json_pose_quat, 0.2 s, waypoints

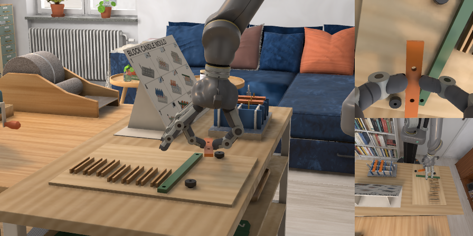R 462 223 848, 10 4 -99, 92 38 11, 14, tips 0 -21 158, 30 107 170, 0 17 160, -30 108 169. Camera -26 1428 1264, 41 -87 -26, -90 -43 -1
{"arm": {"position": [0.462, 0.223, 0.848], "rotation": [0.028, 0.553, 0.832, 0.045], "gripper": 0.014, "thumb": [0.000, -0.021, 0.158], "index": [0.030, 0.107, 0.170], "middle": [0.000, 0.017, 0.160], "ring": [-0.030, 0.108, 0.169]}}

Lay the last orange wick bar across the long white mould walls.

{"arm": {"position": [0.466, 0.180, 0.866], "rotation": [0.020, 0.489, 0.871, 0.037], "gripper": 0.000, "thumb": [0.000, -0.015, 0.155], "index": [0.030, 0.099, 0.174], "middle": [0.000, 0.008, 0.155], "ring": [-0.030, 0.100, 0.173]}}
